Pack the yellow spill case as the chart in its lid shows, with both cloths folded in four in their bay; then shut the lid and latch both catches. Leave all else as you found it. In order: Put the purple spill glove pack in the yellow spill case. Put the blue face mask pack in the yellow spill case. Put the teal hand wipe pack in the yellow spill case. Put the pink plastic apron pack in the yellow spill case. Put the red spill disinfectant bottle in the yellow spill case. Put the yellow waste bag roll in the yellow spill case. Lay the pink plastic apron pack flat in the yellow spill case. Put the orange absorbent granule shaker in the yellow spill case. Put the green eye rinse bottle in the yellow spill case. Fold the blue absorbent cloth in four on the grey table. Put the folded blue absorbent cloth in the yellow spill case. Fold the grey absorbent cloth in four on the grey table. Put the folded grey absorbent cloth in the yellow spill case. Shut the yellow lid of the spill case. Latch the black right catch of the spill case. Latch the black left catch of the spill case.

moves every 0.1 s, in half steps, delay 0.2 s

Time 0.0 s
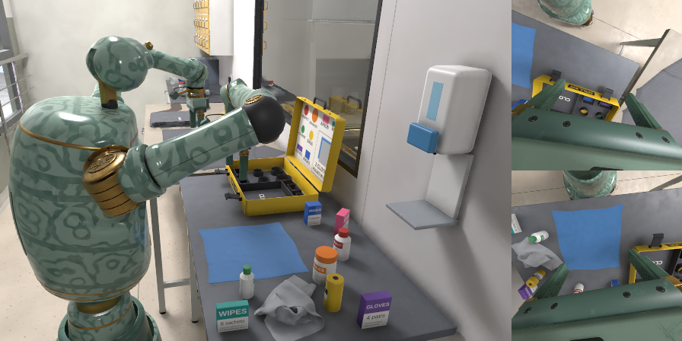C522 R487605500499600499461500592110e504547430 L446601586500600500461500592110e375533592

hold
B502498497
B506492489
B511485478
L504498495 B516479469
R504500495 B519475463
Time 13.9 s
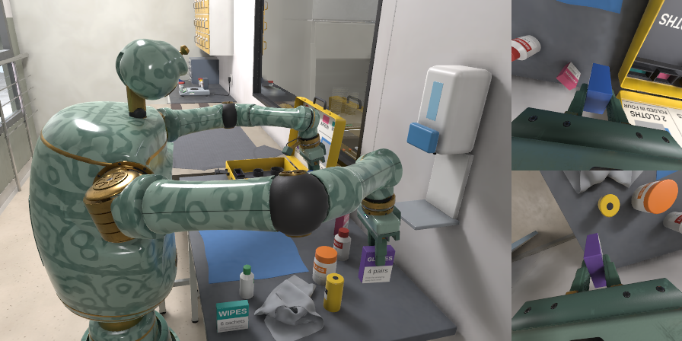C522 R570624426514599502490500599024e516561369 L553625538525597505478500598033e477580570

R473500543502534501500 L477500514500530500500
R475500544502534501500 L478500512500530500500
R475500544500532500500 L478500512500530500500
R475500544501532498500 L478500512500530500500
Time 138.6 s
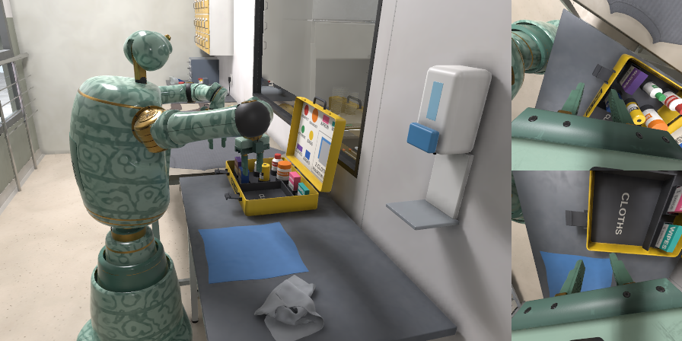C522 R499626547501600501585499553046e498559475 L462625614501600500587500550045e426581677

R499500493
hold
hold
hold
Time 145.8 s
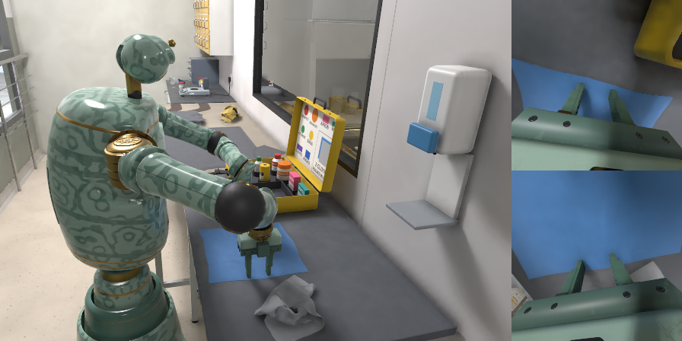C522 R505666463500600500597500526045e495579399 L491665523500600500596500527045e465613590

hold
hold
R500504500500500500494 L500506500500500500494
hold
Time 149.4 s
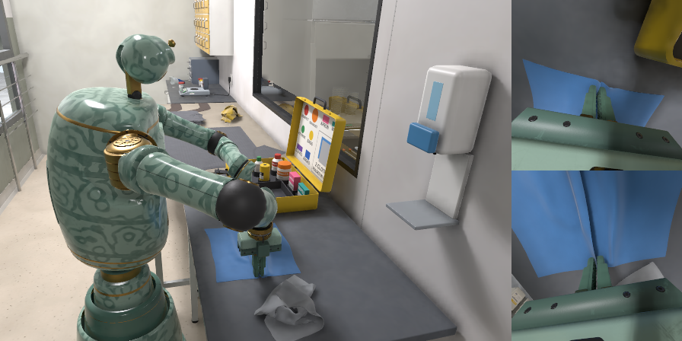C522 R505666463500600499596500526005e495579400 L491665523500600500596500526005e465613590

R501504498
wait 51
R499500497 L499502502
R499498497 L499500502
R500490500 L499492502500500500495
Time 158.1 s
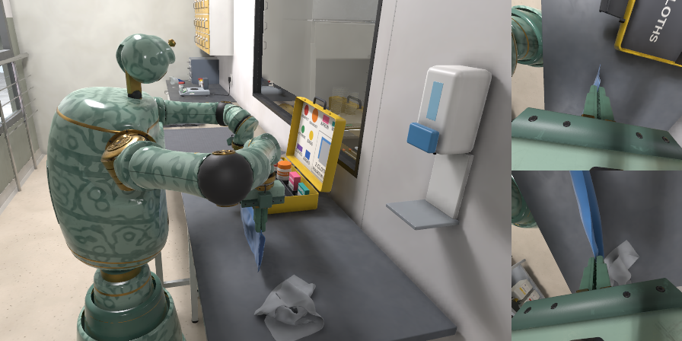C522 R505631463500600499596500526003e489563394 L491630523500600500596500527002e472584592

hold
hold
hold
hold
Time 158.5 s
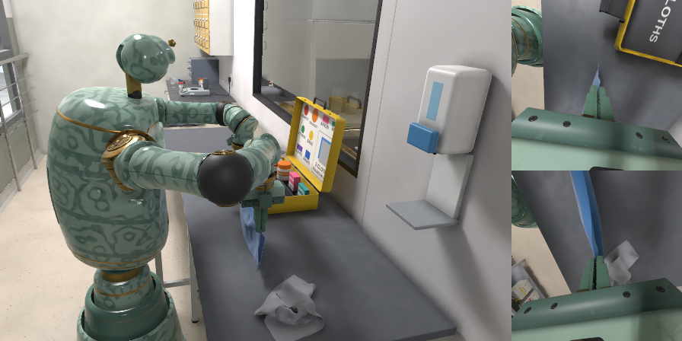C522 R505631463500600499596500526003e489563394 L491630523500600500596500527002e472584592

hold
hold
R496500500 L496500500
R490498498499500502500 L490500498499500502500
R480498496498500506500 L483498495498500506500
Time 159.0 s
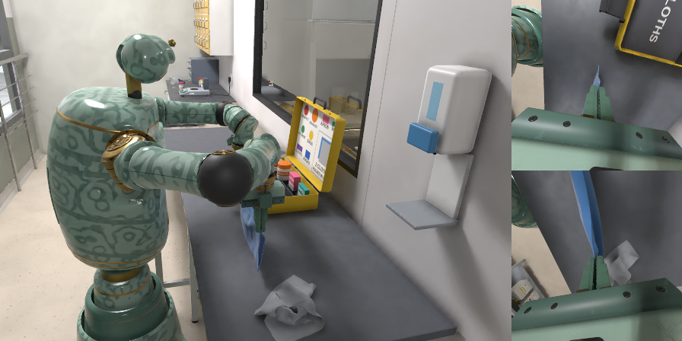C522 R505631463500600499596500526003e489563394 L491630523500600500596500527002e472584592

R473498493498500510500 L473496493498500510500e501504498
R466496492497500512500 L466496492497500512500
R463496491497500512500 L463496491497500512500
R461496490497500512500 L461496490497500512500
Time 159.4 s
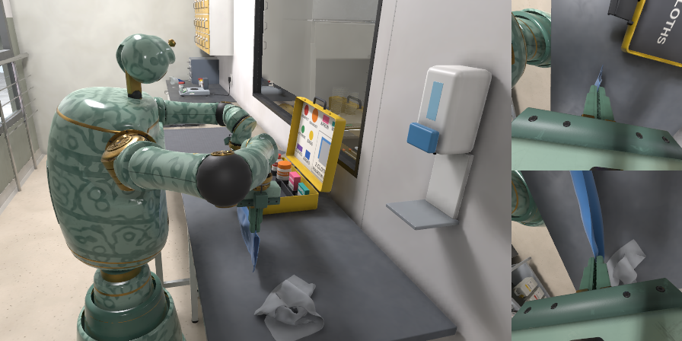C522 R501630462495600498596505526003e488563393 L487630522495600499596505527002e472584592

R461498490497500512500e493498495 L462496488497500512500
R463498491497500512500e493492495 L463498489496500514500
R464498492497500512500e495496496 L464500492495500513500
R478504495497500512500e501502498 L478504495496500509500
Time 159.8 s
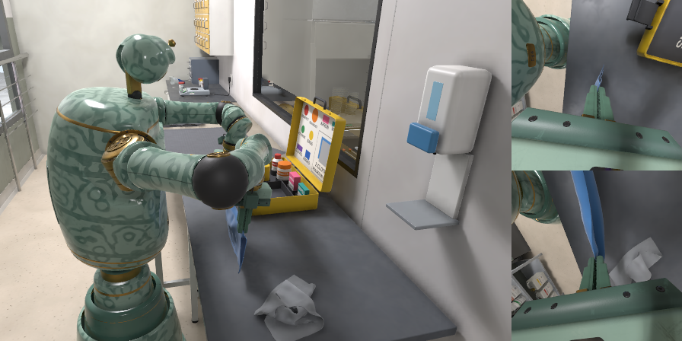C522 R492630460487599496596514526003e487563392 L479629520486599497595514527002e472584592

R492510499498500510500e507504505 L492510499499500508500
R508518501497500507500e514508508 L508518501499500508500
R520522504498500504500e516506513 L519522506498500506500
R524524506498500504500e515508515 L523524507
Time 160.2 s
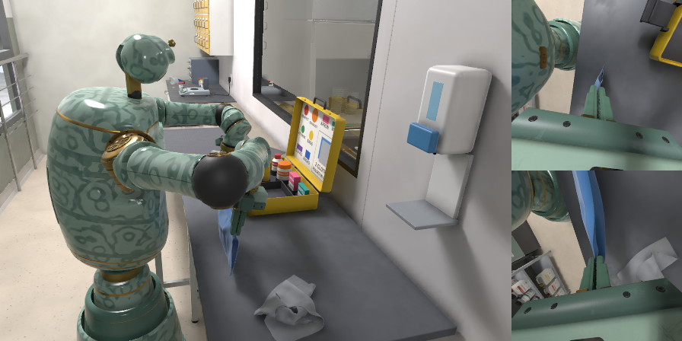C522 R489631459479598494594522526003e487563392 L475631519479598495594522526002e472586592

R523522507498500504500e515508515 L523524507499500502500
R525522508e516508518 L526524506498500504500
R526522506501500503500e515508517 L526522506498500504500
R524522506500500504500e515508517 L525522508500500504500
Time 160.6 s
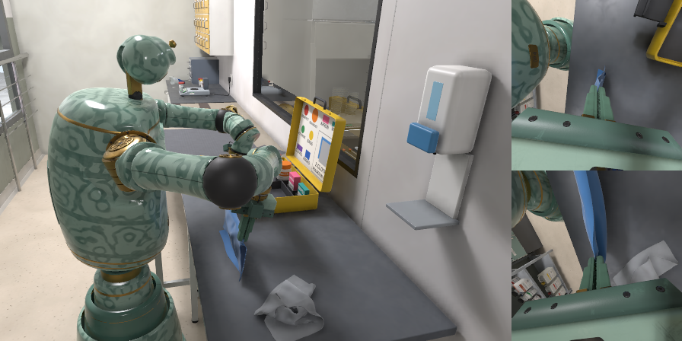C522 R494637461476597493593525525003e490565395 L480636520476597493593525526002e472591592

R526522506498500504500 L525522508500500504500
R526522506498500504500 L525522508498500504500
R526522506498500504500 L523522507498500504500
R526522506498500504500 L524522506498500504500
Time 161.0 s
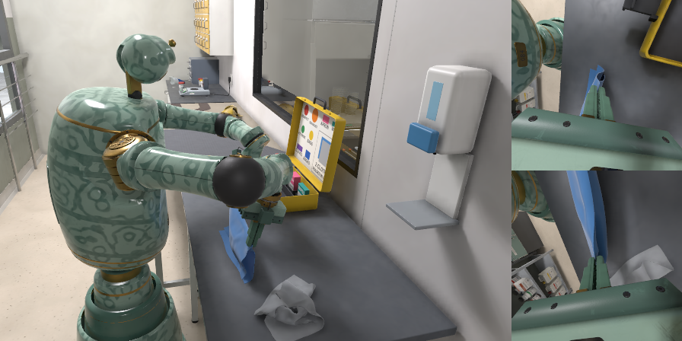C522 R500642462473596493593528525003e494567399 L486641522472596493592529526002e471595591

R526522506498500504500 L526522506498500504500
R524522506498500504500 L525522508498500504500
R523520507498500504500 L523522507498500504500
R526520506500500504500 L524522506
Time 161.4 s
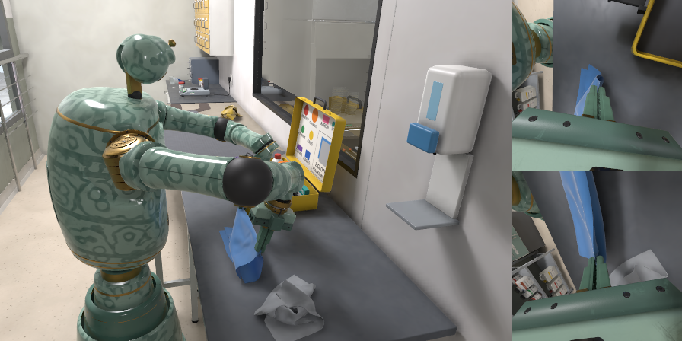C522 R506647464469595491592532525003e498569404 L492646523469595491591532525002e471598590

R526520506500500504500 L526522506501500503500
R526522506498500504500 L525522508500500504500
R526522506498500504500 L525522508498500504500
R524522506 L525522508498500504500
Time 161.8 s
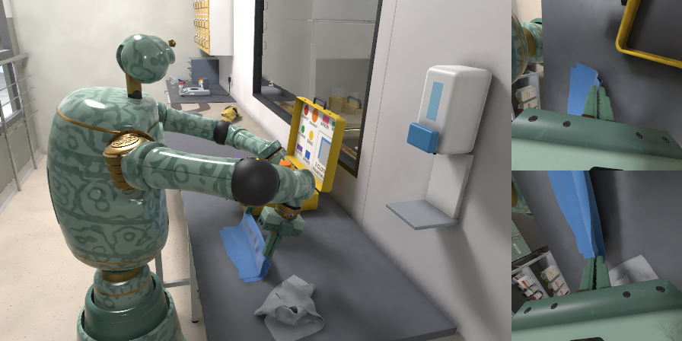C522 R511652465466593491590536524003e501571409 L497651525466594491590535525002e471601587

R524522506499500502500 L524522506
R526522506498500504500 L524522506499500502500
R525522508498500504500 L525522508498500504500
R525522508 L525522508
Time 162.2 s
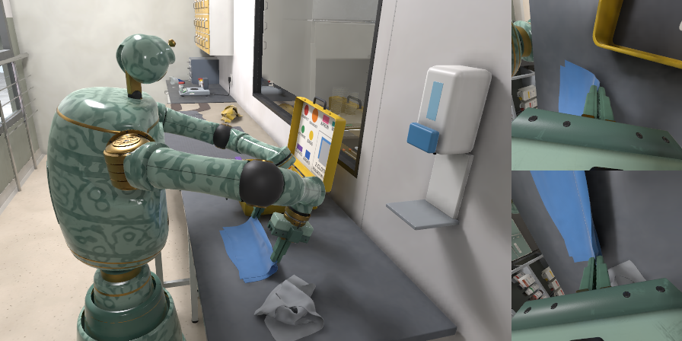C522 R517657466463592490589538524003e504574414 L503656526463592490589538524002e471603583

R526520506499500502500 L523522507499500502500
R522518505498500504500 L522520505499500502500
R517516505 L519516506499500502500
R512512503 L511510505
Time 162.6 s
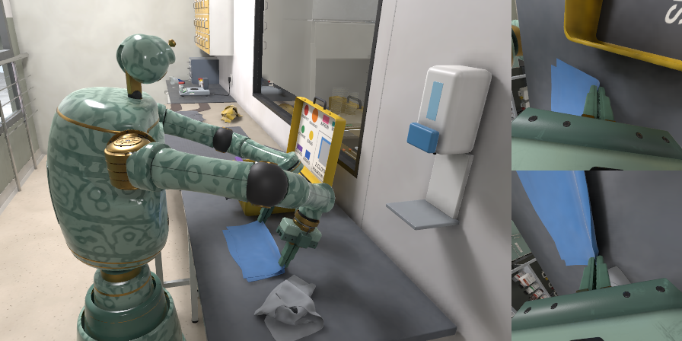C522 R522661468461591489588540524003e506578421 L508660528461591489588541524002e472605578

R508506501500500500500 L506506502500500500500
R504502502
L500500500
hold
